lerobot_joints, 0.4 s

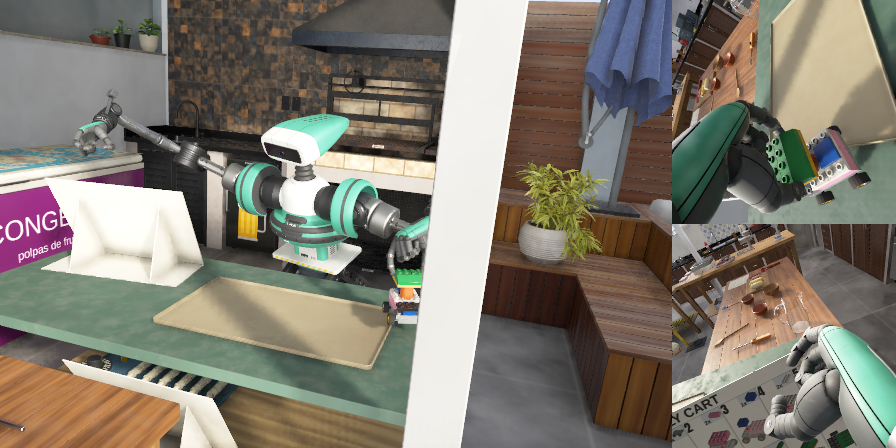R joints -15 108 54 68 136 -67 29, 580 -421 339, 20 80 -57, 97 -25 -1, 22, tips 16 21 106, 17 73 107, 6 44 74, -10 40 66, -22 39 59. L joints 7 76 50 88 99 -100 -60, 426 551 158, 20 17 -96, -63 78 1, 36, tips 14 -14 124, 17 -86 124, 6 -45 62, -10 -43 56, -22 -41 51. Torso joints 150. Base. Camera 1533 996 568, -83 -49 -25, -53 85 7
{"right_j1.pos": -15.3, "right_j2.pos": 108.4, "right_j3.pos": 54.4, "right_j4.pos": 67.9, "right_j5.pos": 136.3, "right_j6.pos": -67.2, "right_j7.pos": 28.5, "right_grip.pos": 23, "right_thumb_x.pos": 16.4, "right_thumb_y.pos": 21.1, "right_thumb_z.pos": 106.3, "right_index_x.pos": 16.7, "right_index_y.pos": 73.2, "right_index_z.pos": 107.2, "right_middle_x.pos": 6.4, "right_middle_y.pos": 43.5, "right_middle_z.pos": 74.2, "right_ring_x.pos": -9.9, "right_ring_y.pos": 40.4, "right_ring_z.pos": 65.9, "right_little_x.pos": -21.7, "right_little_y.pos": 39.1, "right_little_z.pos": 59.5, "left_j1.pos": 6.5, "left_j2.pos": 76.3, "left_j3.pos": 50.5, "left_j4.pos": 88.3, "left_j5.pos": 98.9, "left_j6.pos": -100.2, "left_j7.pos": -59.7, "left_grip.pos": 38, "left_thumb_x.pos": 14.1, "left_thumb_y.pos": -14.1, "left_thumb_z.pos": 123.9, "left_index_x.pos": 16.8, "left_index_y.pos": -85.5, "left_index_z.pos": 124.4, "left_middle_x.pos": 6.2, "left_middle_y.pos": -45.4, "left_middle_z.pos": 62.4, "left_ring_x.pos": -10.1, "left_ring_y.pos": -42.7, "left_ring_z.pos": 55.8, "left_little_x.pos": -21.8, "left_little_y.pos": -41.5, "left_little_z.pos": 50.7, "t1.pos": 149.7, "forward.pos": 0.0, "left.pos": 0.0, "turn_left.pos": 0.0}

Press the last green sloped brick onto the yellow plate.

{"right_j1.pos": -15.4, "right_j2.pos": 108.4, "right_j3.pos": 54.4, "right_j4.pos": 67.8, "right_j5.pos": 136.4, "right_j6.pos": -67.2, "right_j7.pos": 28.4, "right_grip.pos": 24, "right_thumb_x.pos": 16.4, "right_thumb_y.pos": 20.9, "right_thumb_z.pos": 106.3, "right_index_x.pos": 16.8, "right_index_y.pos": 73.3, "right_index_z.pos": 107.2, "right_middle_x.pos": 6.4, "right_middle_y.pos": 43.5, "right_middle_z.pos": 74.3, "right_ring_x.pos": -9.9, "right_ring_y.pos": 40.4, "right_ring_z.pos": 66.0, "right_little_x.pos": -21.5, "right_little_y.pos": 39.1, "right_little_z.pos": 58.9, "left_j1.pos": 6.6, "left_j2.pos": 85.0, "left_j3.pos": 43.2, "left_j4.pos": 66.8, "left_j5.pos": 109.2, "left_j6.pos": -105.7, "left_j7.pos": -87.1, "left_grip.pos": 23, "left_thumb_x.pos": 19.8, "left_thumb_y.pos": -59.3, "left_thumb_z.pos": 108.6, "left_index_x.pos": 21.0, "left_index_y.pos": -34.2, "left_index_z.pos": 107.7, "left_middle_x.pos": 6.2, "left_middle_y.pos": -45.4, "left_middle_z.pos": 62.3, "left_ring_x.pos": -10.6, "left_ring_y.pos": -42.4, "left_ring_z.pos": 56.1, "left_little_x.pos": -21.2, "left_little_y.pos": -40.8, "left_little_z.pos": 51.5, "t1.pos": 149.7, "forward.pos": 0.1, "left.pos": 0.0, "turn_left.pos": 0.0}
